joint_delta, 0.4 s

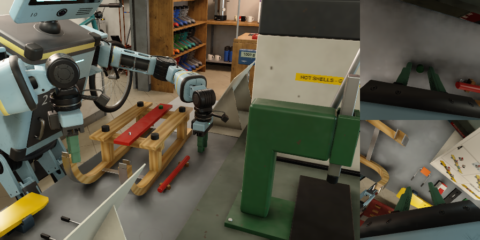R joints 114 65 -77 111 -84 103 -2, 448 -341 1054, 1 0 -100, 76 -65 1, 43. L joints 96 33 -86 72 78 -81 -139, 588 233 836, 0 0 -100, 0 -100 0, 42. Torso joints 442. Base. Camera 972 -900 1436, -36 85 -38, 92 40 1

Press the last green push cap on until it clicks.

L500500500501500500500461 B500500500
